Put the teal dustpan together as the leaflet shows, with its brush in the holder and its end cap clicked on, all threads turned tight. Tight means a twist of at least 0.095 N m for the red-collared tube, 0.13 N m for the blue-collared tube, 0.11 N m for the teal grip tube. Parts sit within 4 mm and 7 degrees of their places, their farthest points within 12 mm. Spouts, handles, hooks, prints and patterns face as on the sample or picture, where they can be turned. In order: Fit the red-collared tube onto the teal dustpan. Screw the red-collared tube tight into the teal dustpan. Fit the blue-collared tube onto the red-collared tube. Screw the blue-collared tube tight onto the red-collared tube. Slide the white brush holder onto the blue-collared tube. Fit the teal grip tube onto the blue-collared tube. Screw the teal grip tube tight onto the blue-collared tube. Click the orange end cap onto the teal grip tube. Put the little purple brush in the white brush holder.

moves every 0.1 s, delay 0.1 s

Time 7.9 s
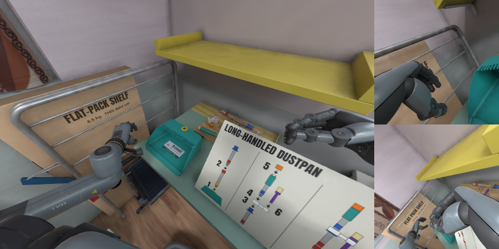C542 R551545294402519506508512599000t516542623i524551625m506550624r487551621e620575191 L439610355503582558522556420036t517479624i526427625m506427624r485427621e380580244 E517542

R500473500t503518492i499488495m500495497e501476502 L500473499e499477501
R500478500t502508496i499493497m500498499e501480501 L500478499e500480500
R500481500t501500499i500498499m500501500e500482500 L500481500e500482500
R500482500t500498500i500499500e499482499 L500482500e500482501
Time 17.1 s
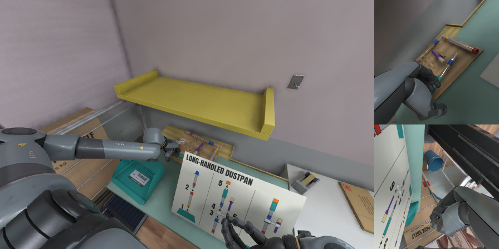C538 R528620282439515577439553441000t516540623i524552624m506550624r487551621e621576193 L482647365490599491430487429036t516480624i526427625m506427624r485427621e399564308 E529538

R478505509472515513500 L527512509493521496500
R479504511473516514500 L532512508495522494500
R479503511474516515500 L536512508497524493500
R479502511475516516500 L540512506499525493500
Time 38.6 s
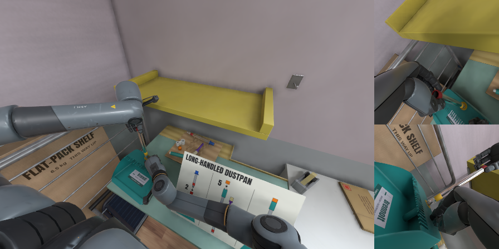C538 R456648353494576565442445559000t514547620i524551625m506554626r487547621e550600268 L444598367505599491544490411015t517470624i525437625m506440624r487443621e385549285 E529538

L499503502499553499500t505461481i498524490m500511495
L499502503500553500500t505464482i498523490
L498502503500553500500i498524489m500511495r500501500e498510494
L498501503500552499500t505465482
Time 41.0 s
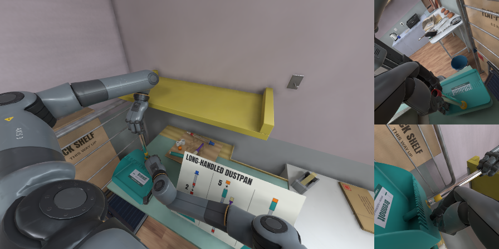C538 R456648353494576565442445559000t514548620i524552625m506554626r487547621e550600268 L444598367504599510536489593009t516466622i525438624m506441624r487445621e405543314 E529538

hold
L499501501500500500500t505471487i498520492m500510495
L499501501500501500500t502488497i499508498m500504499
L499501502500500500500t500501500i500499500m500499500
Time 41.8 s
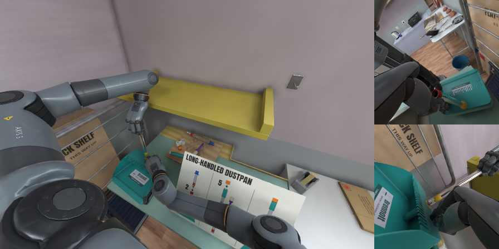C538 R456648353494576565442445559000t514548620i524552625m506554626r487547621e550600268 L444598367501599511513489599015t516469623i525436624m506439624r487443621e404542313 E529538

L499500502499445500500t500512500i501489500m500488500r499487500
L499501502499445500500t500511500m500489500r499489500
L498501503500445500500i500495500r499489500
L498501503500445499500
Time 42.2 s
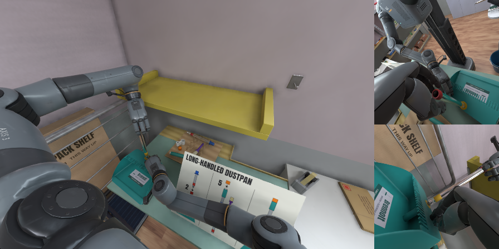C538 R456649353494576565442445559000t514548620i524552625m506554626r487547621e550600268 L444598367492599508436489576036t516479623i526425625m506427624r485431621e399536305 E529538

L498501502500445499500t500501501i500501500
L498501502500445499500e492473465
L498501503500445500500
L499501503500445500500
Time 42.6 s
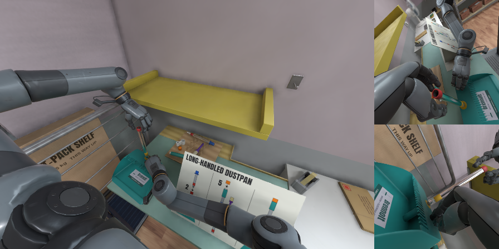C538 R456648353494576565442444559000t514548620i524552625m506554626r487547621e550600268 L444598368489599500401489503039t516481624i526426625m506426624r485426621e396524291 E529538

L498502502500446500500
L498502502501450500500
L498502502501454500500e521464480
L499501502501459500500
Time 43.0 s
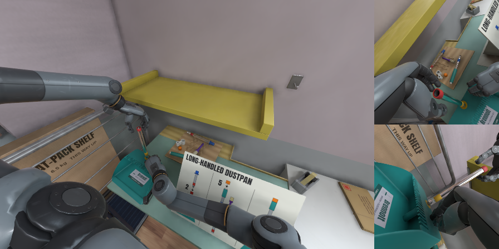C538 R456648353494576565442445559000t514548620i524552625m506554626r487547621e550600268 L444598368492599493428489431038t516481624i526426625m506426624r485426621e401511280 E529538

L500502502500466500500
L501502502500471499500e532472498
L500503501500473499500e517486497
L500503501500470500500e503497497
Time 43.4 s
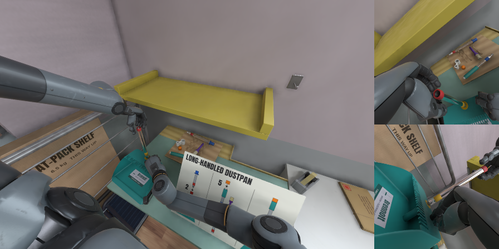C538 R456648353494576565442444559000t514548620i524552625m506554626r487547621e549600268 L444598367497599490470490405038t516481624i526426625m506426624r485426621e412500278 E529538

L499502502500466500500e493506500
Re498498501 L499501503500463499500e484514504
L499501503500458499500e476524512
L500502503500451500500
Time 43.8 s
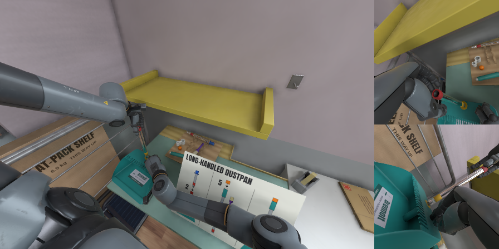C538 R456648353494576565442444559000t514548620i524552625m506554626r487547621e550599268 L444598367502599490522490403038t516481624i526426625m506426624r485426621e406505280 E529538

L500502502500461500500
L499502502500482500500
hold
hold
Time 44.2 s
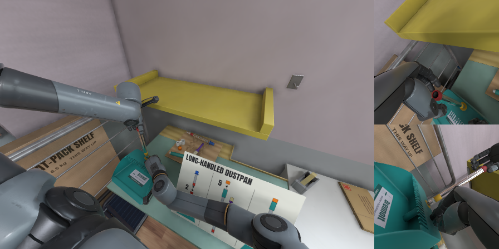C538 R456648353494576565442444559000t514548620i524552625m506554626r487547621e550599268 L444598367506600493562490422038t516481624i526426625m506426624r485426621e404510286 E529538

L499502502499500500500
Lt500498500
Lt500494500i500505500m500504500r500504500
L500502502499498500500
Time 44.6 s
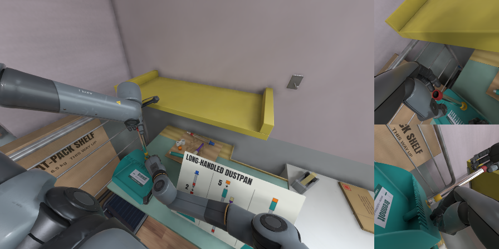C538 R456648353494576565442444559000t514548620i524552625m506554626r487547621e550599268 L444598367506600492562490422037t516480624i526426625m506426624r485426621e404510286 E529538

Lt500495500i500505500m500504500r500504500
L499502502499501500500t500495500i500505500m500504500r500504500
Lt500495500i500505500m500504500r500504500
Lt500496500i500505500m500504500r500504500
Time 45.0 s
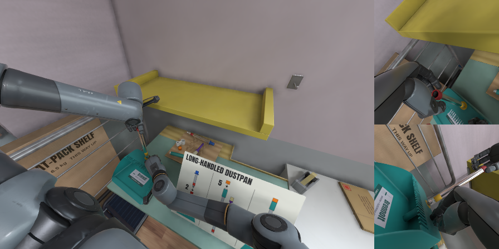C538 R456648353494576565442444559000t514548620i524552625m506554626r487547621e550599268 L444598367506599491562489422024t516473624i525433625m506432624r485432621e404511287 E529538

Lt500495500i500505500m500504500r500504500
Lt500495500i500505500m500504500r500504500
Lt500497500i500500499m500504500r500504500
Lt500500499i500500499m500505500r500504500
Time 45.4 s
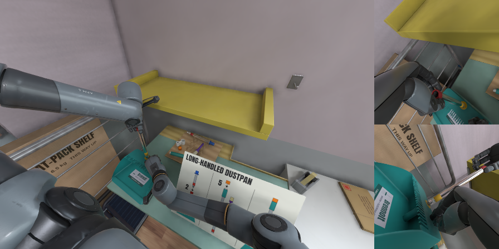C538 R456648353494576565442444559000t514548620i524552625m506554626r487547621e550599268 L444598367506599491562489422016t516469624i525437625m506437624r486437621e404511287 E529538

L499502503500515500500m500505500r500504500
L499502503500537499500i500499500m500505500r500504500
L499501502500548499500t501489497i500504499m500501499e496494476
L499501502500547499500t503473491i499512496m500504497
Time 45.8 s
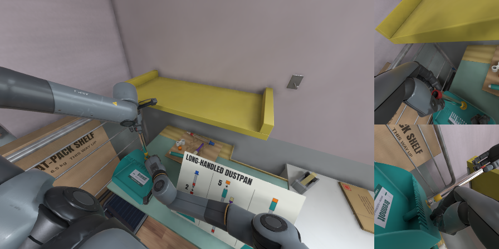C538 R456648353494576565442444559000t514548620i524552625m506554626r487547621e550599268 L444598367503599489531489406015t517470623i525436624m506441625r486441621e403508280 E529538

L499502503500544499500t505462482i498520492m500509495
L499501504500542500500t505462480i498522491m500511494e487514494
L499501504500540500500t505463481m500512495e478527498
L498502504500540500500t506464481e476535504
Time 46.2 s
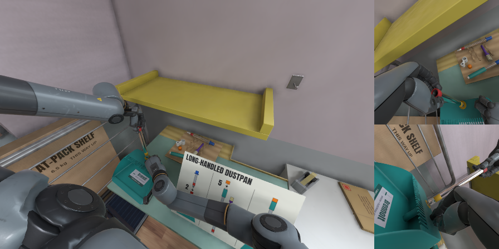C538 R456648353494576565442444559000t514548620i524552625m506554626r487547621e549599269 L444598367496599490466489406009t516464623i525437624m506440624r486442621e398513277 E529538

L498502504500542500500m500513494e482532510
L499502504499545500500e489527517
L500502504499549500500
L501502504499553500500
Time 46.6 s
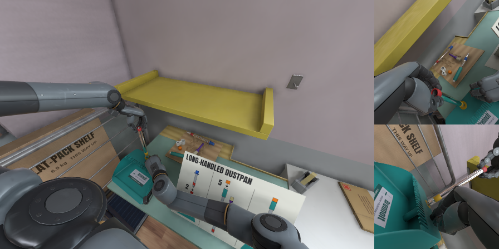C538 R456648353494576565442444559000t514548620i524552625m506554626r487547621e550599269 L444599367491599495417490446009t516464623i525437624m506440624r486442621e393525283 E529538

L501502503499555500500
L501502503499556500500
L501502502499556500500
L501502502499556501500
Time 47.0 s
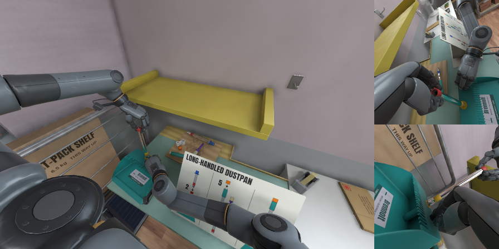C538 R457648353494576565442444559000t514548620i524552625m506554626r487547621e550599268 L444599368490599503403490524009t516464623i525437624m506440624r486442621e397531298 E529538

L501502502499556501500
L501502502499555501500
L501502501499556501500
L501502501499556501500
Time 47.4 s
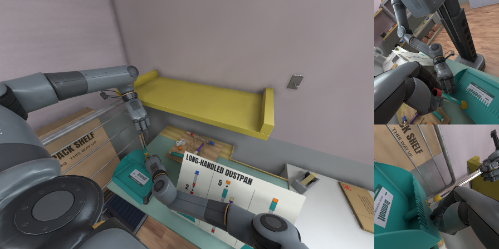C538 R456648353494576565442445559000t514548620i524552625m506554626r487547621e550599268 L444599368495599509444489582009t516464623i525437624m506440624r486442621e402534308 E529538

L500502501499556501500e512503514
L500502501499554501500
L500502501499537501500
L500502501500515501500
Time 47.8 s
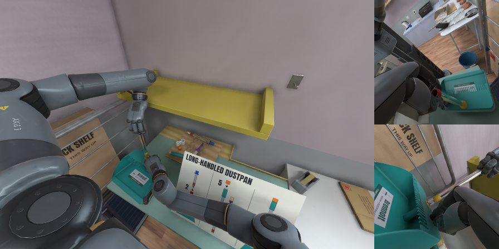C538 R456648353494576565442445559000t514548620i524552625m506554626r487547621e550599268 L444599368504599510529490595009t516464623i525437624m506440624r486442621e407536314 E529538

hold
hold
L499502501499501501500t504478491i499514495m500508496
Lt501496499i500502500m500502500
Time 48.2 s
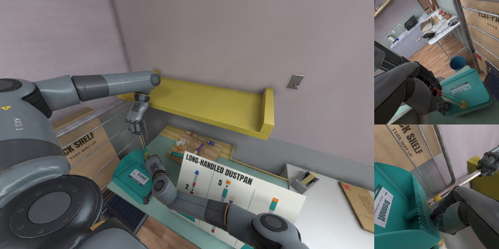C538 R456648353494576565442445559000t514548620i524552625m506554626r487547621e550599268 L445599368504599510536489593009t516464623i525437624m506440624r486442621e407536314 E529538

L499502501500500500500t500501500i500499500m500499500r500499500
L499502501500495500500t500501500i500498500m500498500r500498500
L499502502500478500500t500501500i500498500m500498500r500497500
L500501503500460500500t500501499i500497500m500497500r500497500
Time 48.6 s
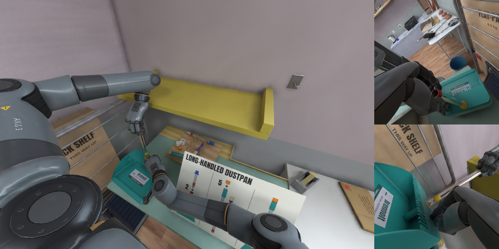C538 R456648353494576565442444559000t514548620i524552625m506554626r487547621e550599268 L444599368504599510534490594014t516468623i525435624m506439624r486441621e407536314 E529538

L499501503499451500500t500508500i501492500m500493500r499490500
L499501502499449500500t501514500i501489500m500489500r499487500
L499501502500449500500t501511500i501492500r499489500
L498501503500450500500t501506500i500498500
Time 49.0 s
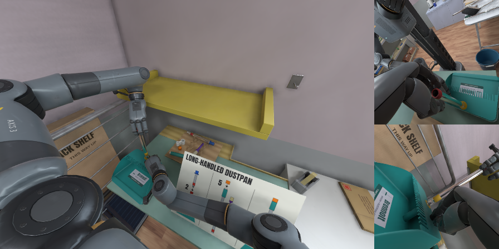C538 R456648353494576565442445559000t514548620i524552625m506554626r487547621e550599268 L445599367495599509459490591033t516477623i526425624m506429624r485430621e403535309 E529538

L498500503500450500500i500502500
L499501502500450500500t500500501
L499501502500450500500
L498501502500450499500
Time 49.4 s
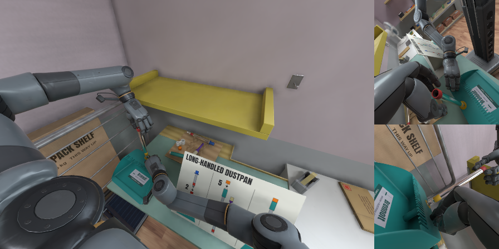C538 R456648353494576565442445559000t514548620i524552625m506554626r487547621e550599268 L444599367489599504408489537038t517481623i526426624m506426624r485426621e396530298 E529538

L499501502500450499500
L499502502500450500500e490490466
L499501503500451500500
L499501503500452500500
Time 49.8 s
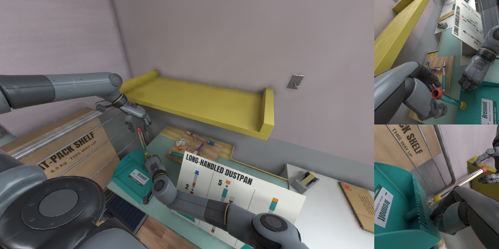C538 R456648353494576565442445559000t514548620i524552625m506554626r487547621e550599268 L444599367489599496405489472037t517480624i526426624m506426624r485426621e393527287 E529538

L499502502500455500500
L500501502501458500500
L500501502501460501500
L500501502500461501500
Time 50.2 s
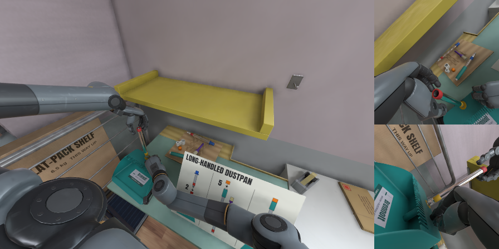C538 R456649353494576565442445559000t514548620i524552625m506554626r487547621e550599268 L444599367495599490451489414037t517480624i526426624m506426624r485426621e394519277 E529538

L500502502500459500500
L499502502500456500500e501501507
L499502502500452500500
L500501503500450500500
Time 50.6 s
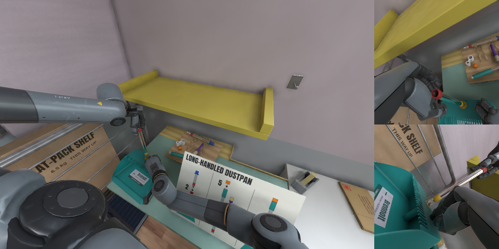C538 R456649353494576565442444559000t514548620i524552625m506554626r487547621e550599268 L444599367501599489512489401037t517480624i526426624m506426624r485426621e396518280 E529538

L500502503500451500500
L500502503500468500500
L499502502500488500500
hold
